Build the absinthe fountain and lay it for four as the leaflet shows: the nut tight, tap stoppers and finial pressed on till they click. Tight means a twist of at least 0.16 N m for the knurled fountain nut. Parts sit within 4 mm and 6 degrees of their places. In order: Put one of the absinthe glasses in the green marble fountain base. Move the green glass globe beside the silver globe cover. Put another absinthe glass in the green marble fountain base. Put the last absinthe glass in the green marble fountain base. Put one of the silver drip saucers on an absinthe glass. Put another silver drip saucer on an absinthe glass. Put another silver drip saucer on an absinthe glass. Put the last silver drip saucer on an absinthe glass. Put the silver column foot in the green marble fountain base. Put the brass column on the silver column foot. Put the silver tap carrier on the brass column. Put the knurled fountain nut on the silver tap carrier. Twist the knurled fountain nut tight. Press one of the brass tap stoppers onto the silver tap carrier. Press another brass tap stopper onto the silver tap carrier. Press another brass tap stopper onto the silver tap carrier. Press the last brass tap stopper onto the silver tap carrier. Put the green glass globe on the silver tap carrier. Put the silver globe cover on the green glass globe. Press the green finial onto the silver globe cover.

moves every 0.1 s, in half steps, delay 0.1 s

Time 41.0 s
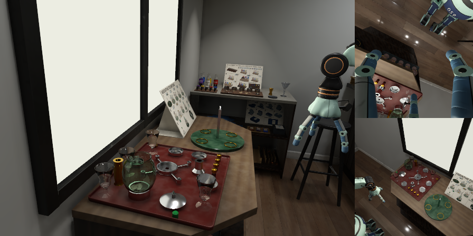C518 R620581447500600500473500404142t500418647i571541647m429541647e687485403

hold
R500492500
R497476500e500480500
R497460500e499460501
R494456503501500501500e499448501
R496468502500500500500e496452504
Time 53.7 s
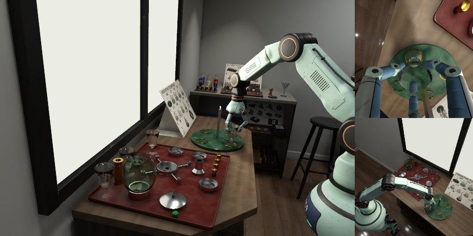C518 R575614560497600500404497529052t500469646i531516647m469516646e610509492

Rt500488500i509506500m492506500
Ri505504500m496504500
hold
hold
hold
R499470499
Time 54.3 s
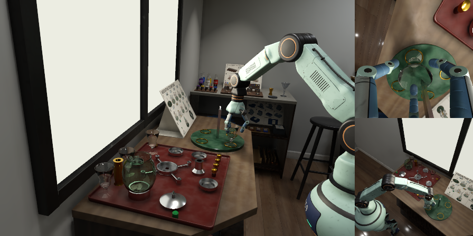C518 R575614560497600500404497529072t500456646i538522646m462522646e610509492

R494440495
R478424474
R457428452500498500500
R440442435
R431458427499498501500
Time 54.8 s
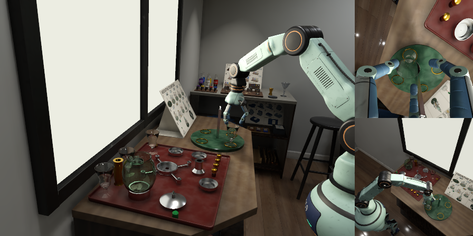C518 R570600555497600501404497528072t500456646i538522646m462522646e610501485

R428470424499496501500
R425478422t500494500i505503500m495503500
R425482422500496500500
R427486420500496500500
R427490420499496501500t500494500i505503500m495503500
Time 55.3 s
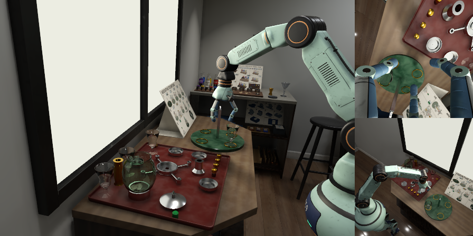C518 R551592534497600501403497525080t500452646i541524646m459524646e605495472

R425492419499496501500t500495500i505503500m495503500
R422492419499496501500t500493500i507504500m493504500
R424492420499496501500i505503500m495503500
R425494422499496501500t500492500i507504500m493504500
R427494420499496501500t500495500i504502500m496502500
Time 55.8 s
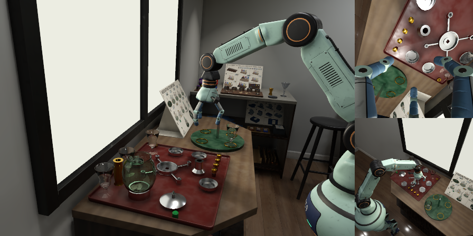C518 R530589512496600501402496522097t500444646i549528647m451528646e597495462

R424492418500494503500t500492500i507504500m493504500
R424494418t500497500i503502500m497502500
R422494419499496501500t500492500i508504500m492505500
R425494422499496501500t500497500i503502500m497502500
R424494420499496501500t500491500i508505500m492505500
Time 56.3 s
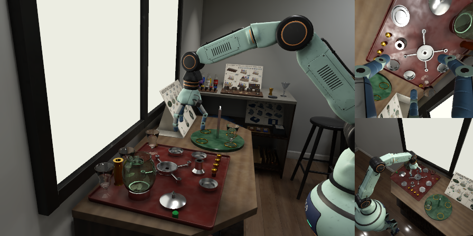C518 R510587489496600501402495518114t500435647i556532647m444532647e588498454

R427496420499496501500t500497500i503502500m497501500
R425498419500496503500t500493500i506504500m494504500
R424502420501496501500m496502500
R424508420500496500500
R425514422
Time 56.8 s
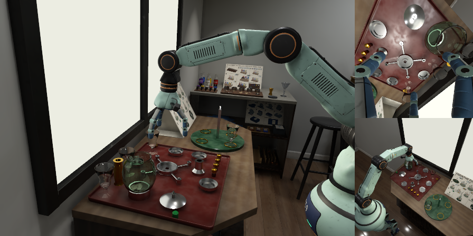C518 R489586467495600501401495514134t500425647i565538647m435537647e575508446

R434522430499498501500
R443528441
R458532455500498503500
R471534470
R484524485
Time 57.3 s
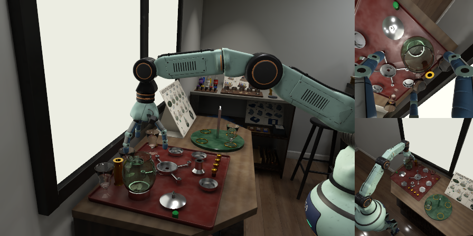C518 R473592449495600501401495512136t500424647i566538647m434538647e563526439

R494512495
R500504500
hold
hold
hold
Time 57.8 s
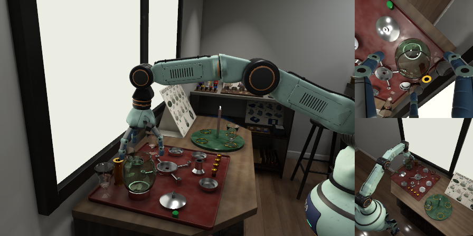C518 R471596447494600501401494512136t500424647i566538647m434538647e561529438

R501516499
R501534496499500499500
R501548496
R501556499
R500558500
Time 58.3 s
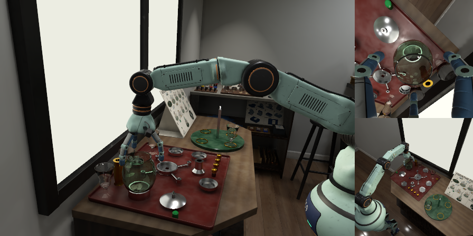C518 R471602447495600500401495512136t500424647i566538647m434538647e560530438

R500554500t500506500i496497500m504498500
R500544500
R500532500m504498500
R500520500t500500501i498499501m502499501
Rt500508502i488493502m512493502
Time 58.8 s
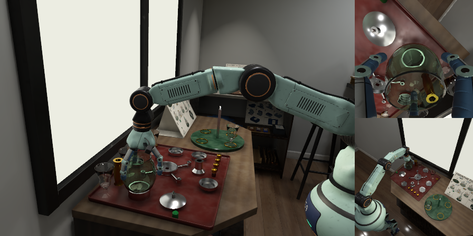C518 R471615447495600500401495512126t500430647i562535647m438536647e559534439

Rt500500501i496498501m504498501
Rt500508501i487493501m513492501
Rt500513501i479489501m522488501
Rt500521500i471484499m530483499
Ri471484499m530484499
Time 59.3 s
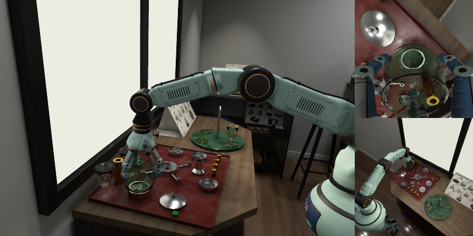C518 R471616447495600500401495512114t500435648i556532648m443532648e559534439

hold
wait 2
R508474497
R517450494500498500500
R538434486
R560434480
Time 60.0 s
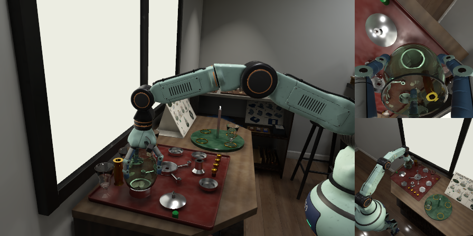C518 R473612446495600500401495512112t500436648i555531648m444532648e561530438

R574440474500498500500
R584454469
R588466467
R591474465499498499500
R591488465
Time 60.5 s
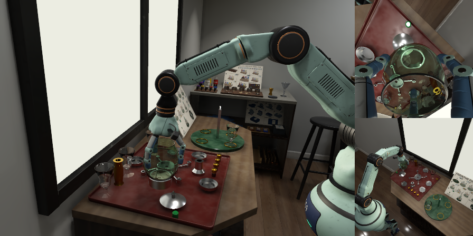C518 R493599439494600500401494510112t500436648i555531648m444532648e577504434

R591502465500498497500
R587518466500498497500
R578532469500498497500
R564544472
R549546477499498499500i471486498
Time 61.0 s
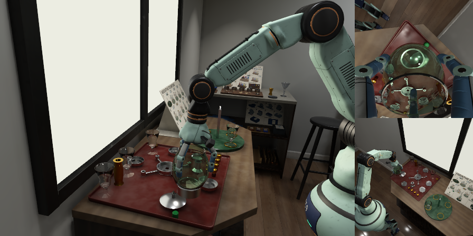C518 R516602430495600500401495508112t500436648i555531648m444532648e592491431

R535544483
R522538491
R513526495
R504510498
R500500500
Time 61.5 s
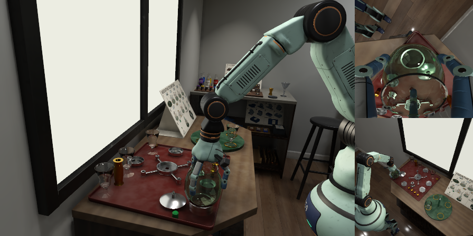C518 R525613426495600500400495508112t500436648i555531648m444531648e591491429

hold
hold
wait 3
R500500500
R500504500
R500508500
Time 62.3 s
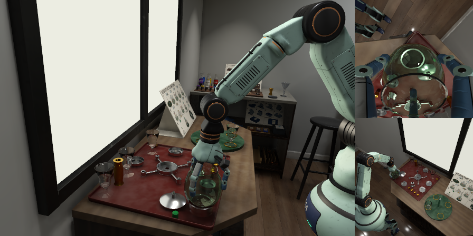C518 R525614426495600499400495508112t500436648i555531648m444531648e591491429

R500510500
R501510499
R501508499
R501506501
R500498500
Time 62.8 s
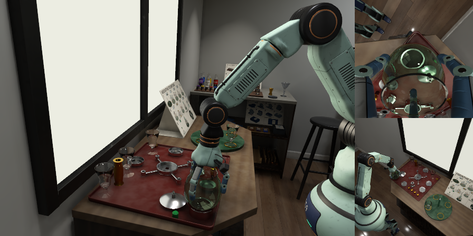C518 R525617426495600500400495508112t500436648i555531648m444531648e589493429

hold
R500498500
Rt500519500m530486498
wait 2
Rt500518501i473487499m528486499
R501500501t500509501i487494501m513493501
Rt500499500i501500500m499500500
Rt500498500i502501500m498501500
Rt500496500i503502500m496502500
Rt500496500i503502501
hold
Rt500496500i501501500m500501500
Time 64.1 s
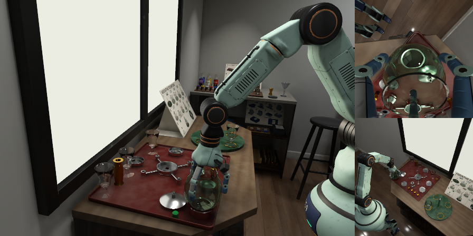C518 R525617426495600499400495508121t500431648i559533648m440534648e589492429

Rt500497499i500501499m499501499
Ri501501498
Rm498501499
Ri502501499m498501499
hold
Ri501501500
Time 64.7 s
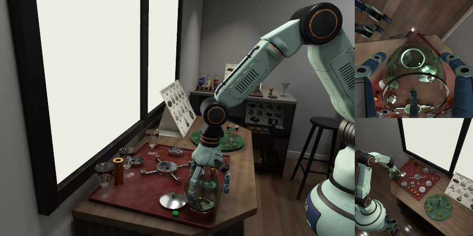C518 R525617426495600499400495508126t500428647i561535647m439535647e589492429

R500482500
R500452500
R500428500
R499416501t500502500m501500500
R485414513501502501500t500504500i497498501m505498501
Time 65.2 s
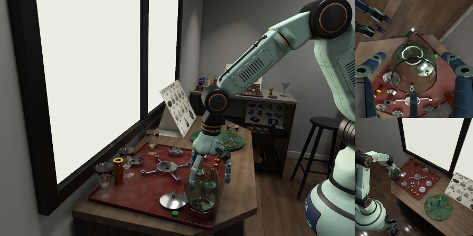C518 R525605426495600499400495508128t500428647i562536647m437536647e595489429

R466418534502508504500t500512501i486492502m515492502
R445434550504512507500t500504500i497498500m504498500
R428454559506514508500t500502499i498499498m502499499
R417472562506516508500i501500498m500500499
R414484565506518511500t500502499i497499499m503498499
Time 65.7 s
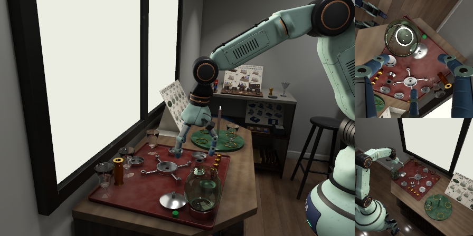C518 R512587437490599503402489516113t500435647i556532647m445532647e598487432

R413492566506518514500t500509500i496498500m504498500
R414498565506518514500t500507500i494497500m504498500
R413504564506518514500t500510500m505497500
R413510564506518514500t500507500i496497500
R413514564505518515500t500507500i496497500m504497500
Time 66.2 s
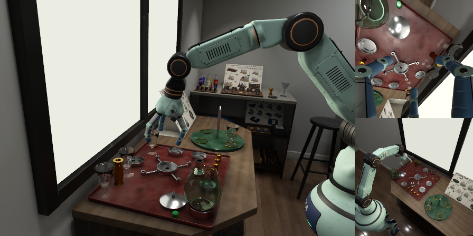C518 R488586455480598510408478532098t500445646i550529646m451529647e584497438

R413518564505518515500t500499500i496497500m504497500
R414524562505516515500t500499500i495498500m504498500
R414530562505516515500t500499500i497498500
R423536556503514514500t500503500i498499500
R432542549503512511500t500504500i494496500m506496500
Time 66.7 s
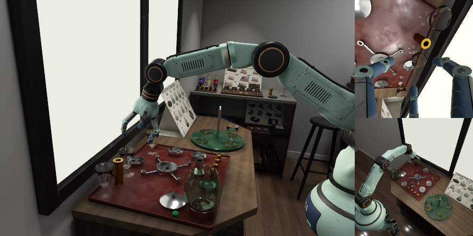C518 R465592472471594517417467545088t500447646i545526646m456526647e569517444

R447542538502508510500t500512499i484491498m516491498
R463542525502504507500t500501500i500501500m499500500
R476532513503502506500i505503500m495503500
R489520506
Ri504502500
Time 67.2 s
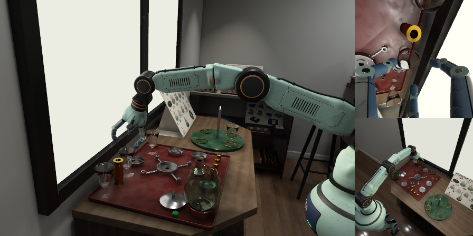C518 R454601480467592520422461549081t500451646i541524646m459524646e560537449

R500502500t500499500
hold
hold
R499520499
R499538499
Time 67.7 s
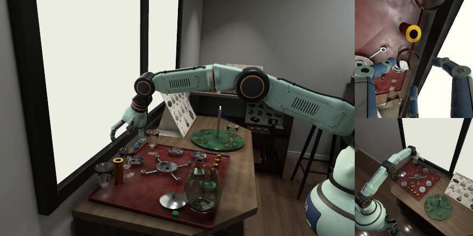C518 R454602480467592520422461549085t500450646i543525646m456525646e560537449

R499552499499500499500
R500554500t500505500i496497500m505497500
R499550501
R500538500t500505500i496497500
R500522500t500505500i496498500m504498500
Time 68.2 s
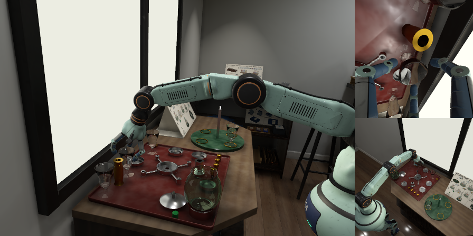C518 R454615480467592520422462550077t500454646i540523646m460523646e558542449

Rt500505500i496498500m504498500
Rt500501500i499500500m501499500
Rt500504499i494497499m506496499
Rt500505500i496498500m504498500
Ri496498500m504498500
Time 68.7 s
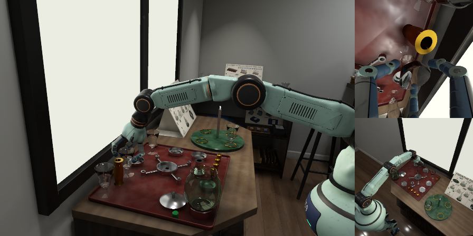C518 R454617480467592520422462550066t500459646i536521646m465520646e558543449

Rt500504501i497498501m504498501
Rt500504500i496498500
Rt500505500i496498500m504498500
Rt500505500i496497500m505497500
Rt500501500i499499500m502499500
Rt500505499i492496498m508495498
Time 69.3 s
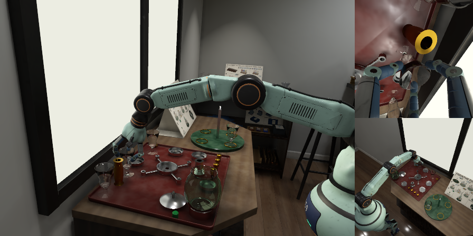C518 R454617480467592520422462550054t500466647i531518647m469518647e558543449

Rt500510496i486492495m515491494
Rt500514495i483490493m518489493
R500500500i484491494m517491494
hold
hold
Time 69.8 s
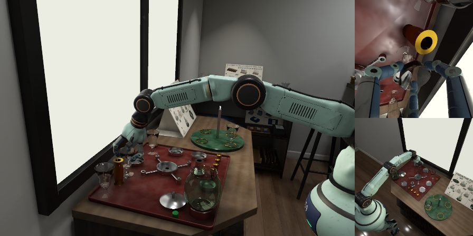C518 R454617480467592520422462550051t500467646i529517646m471516646e558543449

R509472503
R519442506500502500500
R539422514500504500500
R559422522500504500500
R575426529499506499500
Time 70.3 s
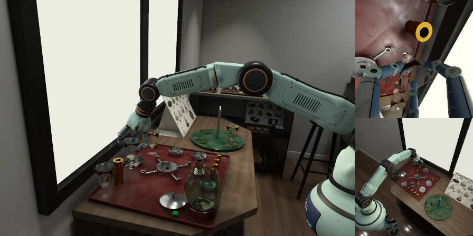C518 R458607482467592520423462551051t500467646i529517646m471516646e562532449

R583436531499506499500
R589444534499506499500
R592450537499508499500
R593456541497508497500
R592460542498508496500
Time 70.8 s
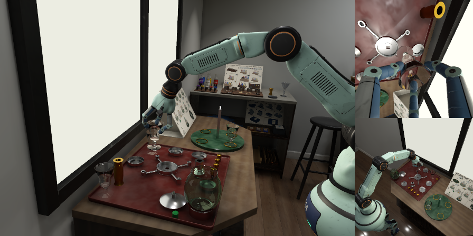C518 R483589492468592522426462556051t500467646i529517646m471516646e579506451

R592464545500508497500
R592470548499508499500
R594472552497508497500
R592476556498508496500
R591478558500508497500
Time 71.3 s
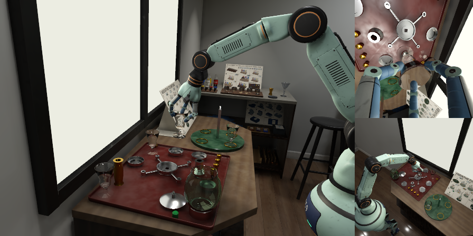C518 R508580505471593522430463561051t500467646i529517646m471516646e596491453

R587482559500510497500
R586484564500510497500
R584486568499508499500
R583488572499508499500
R580490572500510497500
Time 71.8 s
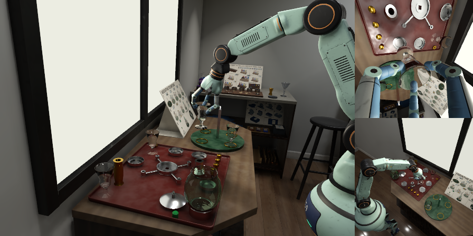C518 R532576523473593524435464567051t500467646i529517646m471516646e609485455

R577492575500510497500
R576494580500508497500
R572498581500508497500
R572498584499510499500
R569500584499510499500
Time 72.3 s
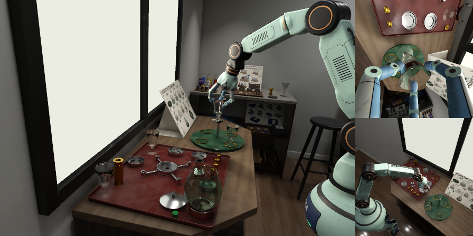C518 R553575544477594525440466572051t500467646i529517646m471516646e615485462

R565502586500508497500
R564508590500508497500
R561514593501508499500
R557522592501508499500i486490495
R550532588500508497500
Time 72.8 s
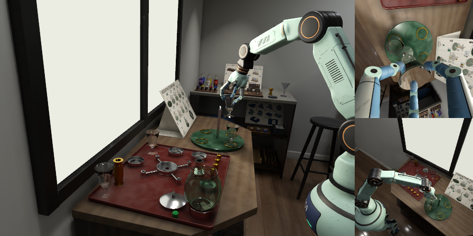C518 R570577569480595525445468577051t500467646i529517646m471516646e618491475

R542546584499508499500
R537562581500508500500
R529574571501506499500
R523580560501506499500
R516582548503506500500
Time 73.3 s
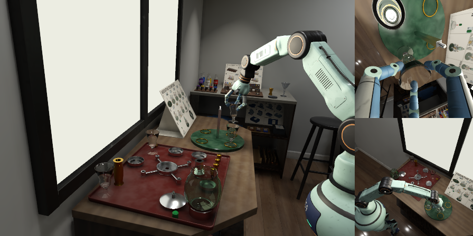C518 R581593590483595525450470581051t500467646i529516646m471517646e618506494

R512578536503504500500
R508566524500504500500
R505550515i485492495
R502532507
R500514500
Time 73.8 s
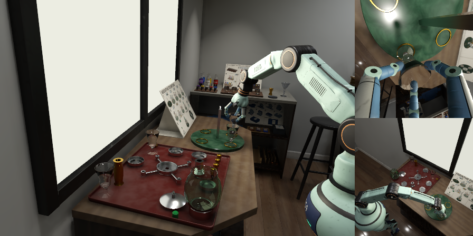C518 R584611598484595526453470583050t500467646i529516646m471517646e618519504

hold
R499500499
hold
R500500500
R500500500503500500500
R499502499506500503500
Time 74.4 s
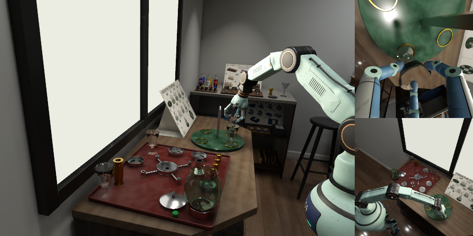C518 R583612598484595526453469583050t500467646i529516646m471517646e618520504

R496504499507500504500
R497506500
R500508500
R500510500
R500508500
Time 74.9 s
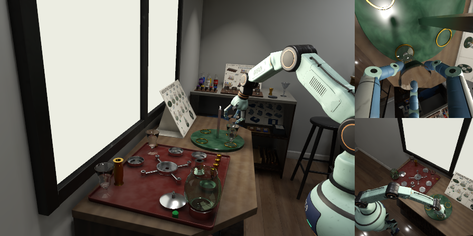C518 R583613598482594530453465581050t500467646i529516646m471517646e618519504

R500504500
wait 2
R500502500t500507498i492496498m508495498
Rt500499500i500500501m500499500
R500502500t500498500i502501500m498501500
Rt500496500i504502500m497502500
Rt500489500i509505500m491505500
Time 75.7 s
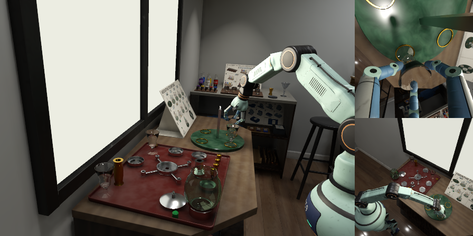C518 R583614598482594530453465581053t500466646i530517646m470517646e618520504

Rt500485500i512507500m488507500
Rt500489500i509506500m490506500
hold
Rm498501500
hold
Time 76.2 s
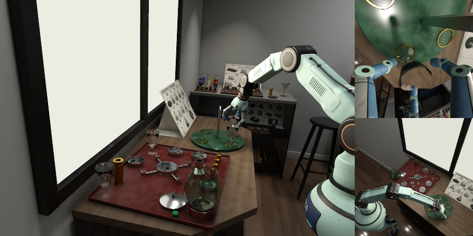C518 R583615598482594530453465581081t500452646i542524646m458524646e618520504

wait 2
R500470500
R500440497
R498420484500498500500
R495420465500496500500
R487430438500492500500
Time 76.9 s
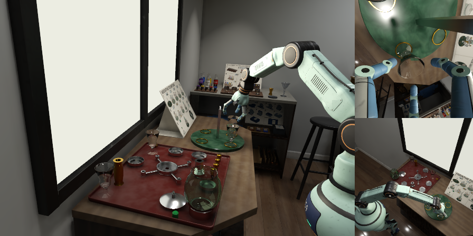C518 R583604597482594530453465581081t500451646i542524646m458524646e619514501

R480448416499490501500
R473466403499490501500
R467478401499488501500
R460488402499488501500
R454496402499488501500
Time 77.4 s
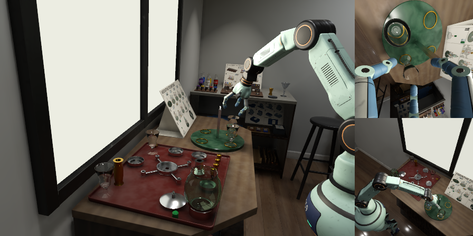C518 R577591574478593529446464576081t500451646i542524646m458524646e619496483

R450502404499486501500
R447504407500486503500
R445506410500486503500
R443506408499484501500
R439506410499484501500
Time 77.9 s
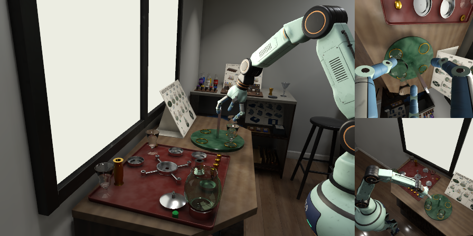C518 R563591549473593526438462569081t500451646i542524646m458524646e617487468

R438506411500486503500
R438506414500484503500
R435506417500484503500
R432506417500484503500
R431504419500484503500
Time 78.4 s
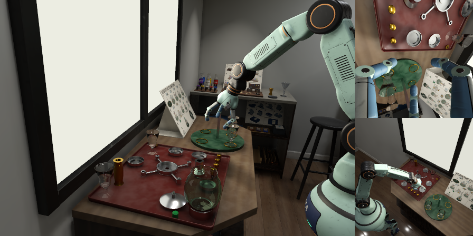C518 R546593524468592523430461559081t500451646i542524646m458524646e613484458

R428502419500484503500
R425500422500484503500
R424500423500484503500
R424500426500484503500
R421500429500484503500
